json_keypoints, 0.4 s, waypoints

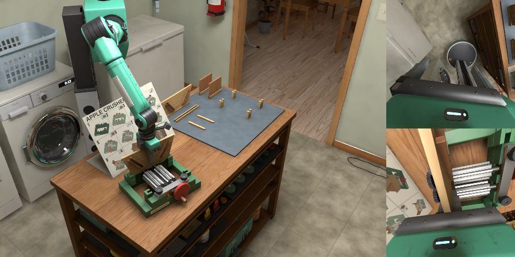R 154 -795 122, 0 0 -100, 44 -90 0, 9. L 352 278 429, -1 0 -100, 0 -100 0, 110. Base. Camera 70 -2018 1138, 18 80 -58, 98 -22 0
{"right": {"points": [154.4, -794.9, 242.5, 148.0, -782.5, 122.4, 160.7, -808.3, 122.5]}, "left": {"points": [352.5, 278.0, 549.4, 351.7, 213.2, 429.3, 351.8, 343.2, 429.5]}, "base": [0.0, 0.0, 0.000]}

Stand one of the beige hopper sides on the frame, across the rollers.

{"right": {"points": [154.6, -794.0, 232.0, 150.5, -785.4, 111.9, 159.3, -803.4, 112.0]}, "left": {"points": [352.5, 277.8, 549.4, 351.8, 213.0, 429.3, 351.9, 343.0, 429.5]}, "base": [0.1, 0.0, 0.000]}
